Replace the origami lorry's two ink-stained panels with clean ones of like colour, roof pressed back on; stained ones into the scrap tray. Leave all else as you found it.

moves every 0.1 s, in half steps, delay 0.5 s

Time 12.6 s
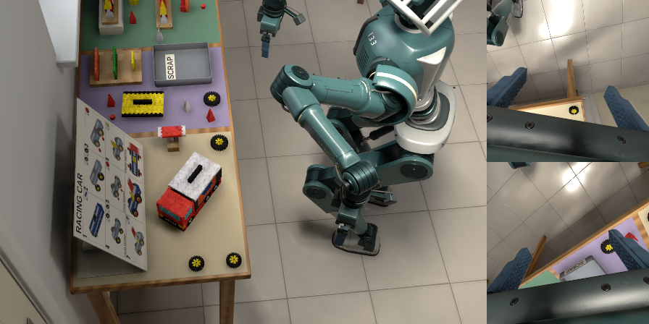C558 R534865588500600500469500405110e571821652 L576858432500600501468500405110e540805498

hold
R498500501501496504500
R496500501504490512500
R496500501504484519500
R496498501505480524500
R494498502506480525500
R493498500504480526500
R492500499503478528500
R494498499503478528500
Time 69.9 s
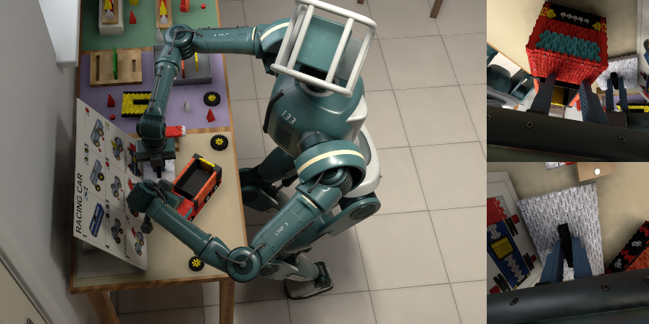C558 R451913502500600501599500512013e466853576 L466894470531582549416499554034e513863405

R516428491500516500500
R528456484500528500500
R535482480500536500500
R536498479502540499500
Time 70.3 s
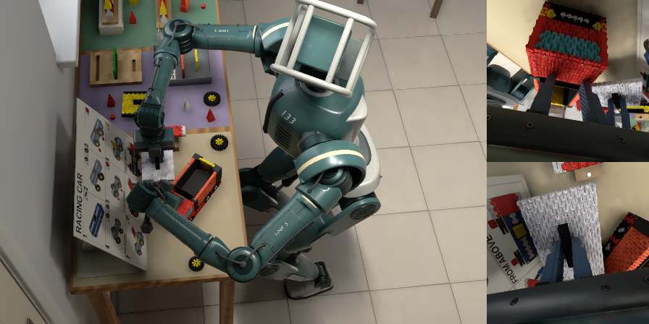C558 R451898502500600500599500512013e465847576 L466894470531582549416499554034e513863405

R536508479502540499500
R537510480499538498500
R537510480499538498500
R537508480500538500500
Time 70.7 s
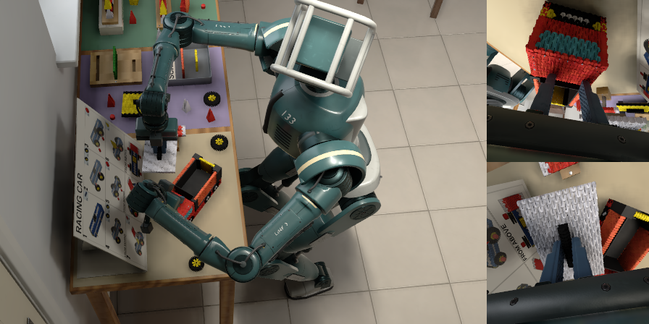C558 R455884500499600500600501498013e465839575 L466894470531582549416499554034e512863405

R533508481500536500500
R527506483500530500500e500494483
R514504492499518498500
hold
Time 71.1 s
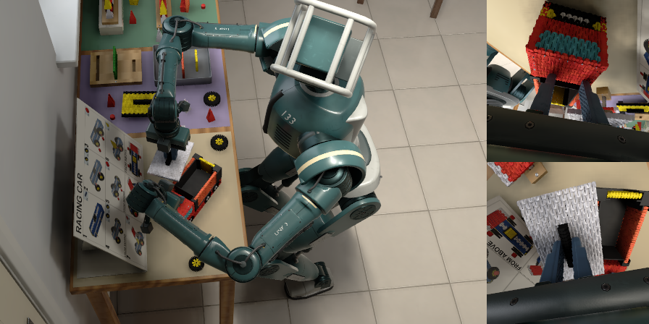C558 R464886495500600500594500466013e464840570 L466894470531582549416499554034e512863405

R500502500
hold
hold
hold
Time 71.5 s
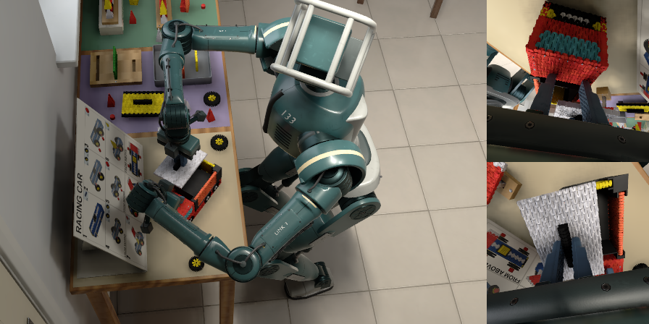C558 R470887492500600500585500448013e464840567 L466894470531582549416499554034e513863405

R511502492
R524504482 L502510499
R537508473501498502500 L502500499
R542510472 L500488497499500498536
R534514478 L498470494e494494502
R519518489 L496456488
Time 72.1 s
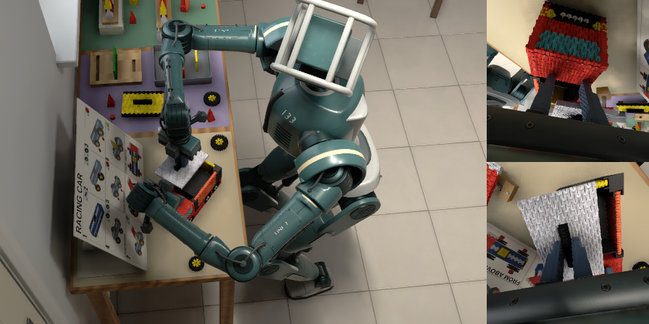C558 R471887491500600499585499447013e464839567 L466894470531582549416499554034e513863405

R509520496 L490450470
R503520498 L485444449500498500500e503458483
R500520500 L483444436500496500500e510444476
R500518500 L484446437e511440477
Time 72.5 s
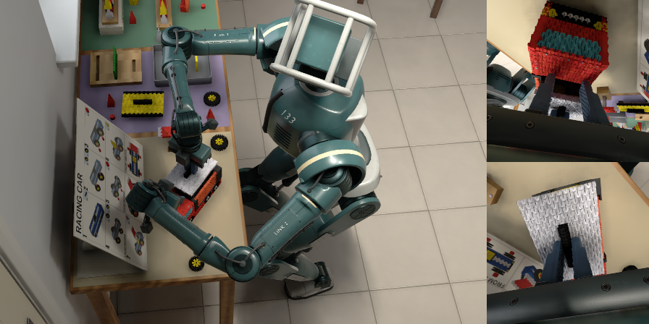C558 R478889486499600500585501448013e465840560 L466892469531582549416500554045e512862405

R500518500 L486458451500498500500e503452488
R500522500 L490476470e504480495
R500522500 L494490485e502496499
Le500498500
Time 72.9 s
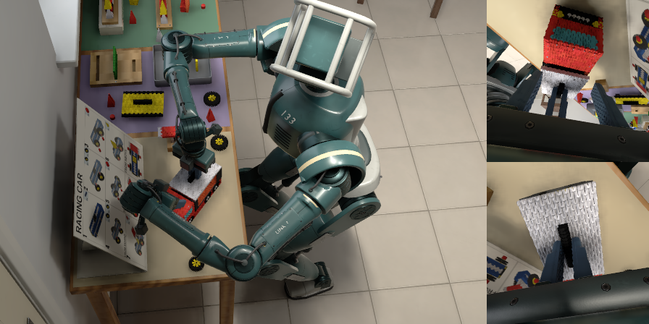C558 R480893486500600500585500448013e465842560 L464882462531582549416500554070e512857403

hold
R500518500502498499500
hold
hold
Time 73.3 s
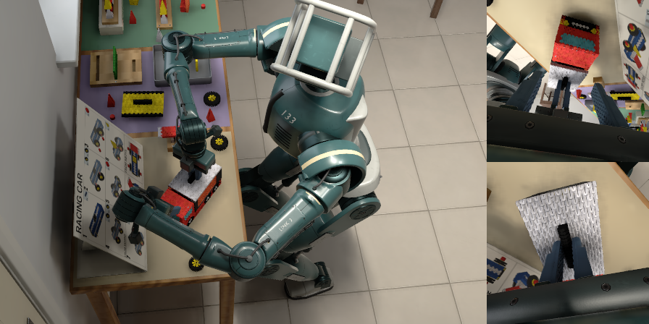C558 R480894485499600499585500448014e465843560 L462874453530582549415500552070e513848400

hold
hold
hold
L497502500
hold
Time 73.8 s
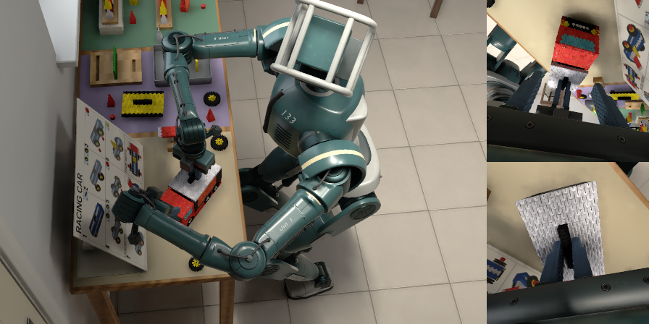C558 R480894485500600500585500448013e465843560 L462874453530582549415500552070e513848400

hold
hold
R500512500
R500504500
R500498500
R500492500
R500490500
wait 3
R499504498500500500490
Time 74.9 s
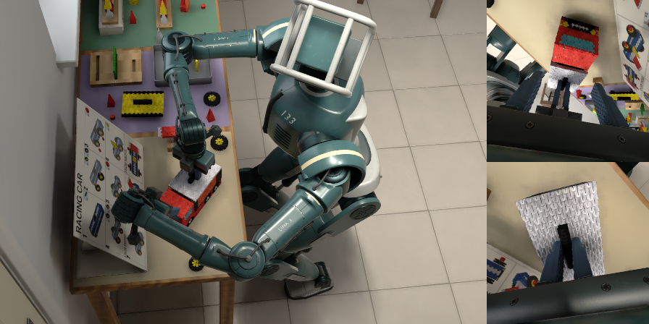C558 R480894485500600500585500448013e465843560 L461874453530582549415500552070e513848400

R499508498500500500512
R500506500
hold
hold
R500500500
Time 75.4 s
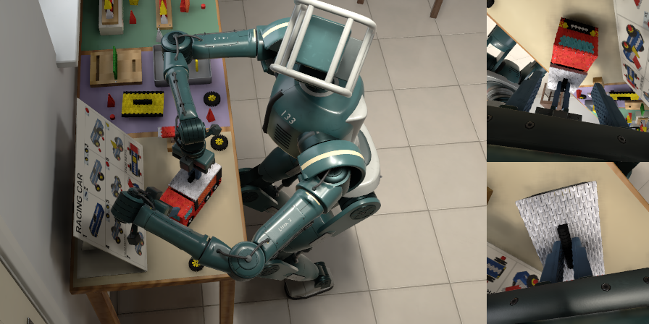C558 R480893485500600500586500448013e465843559 L461874453530582549415500552070e513848400

R500486500
R501466502500500500540
R509444506500500500540e501462502
R521430512500500500540
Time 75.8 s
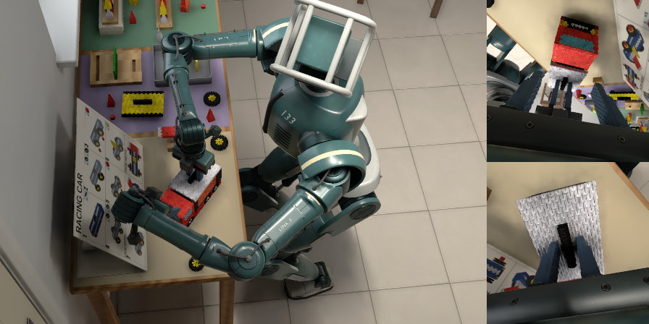C558 R479894485500600500586500448025e465843559 L461874453530582549415500552070e513848400

R546434529500500500540
R571448543500500500533
R581460550
R578464549
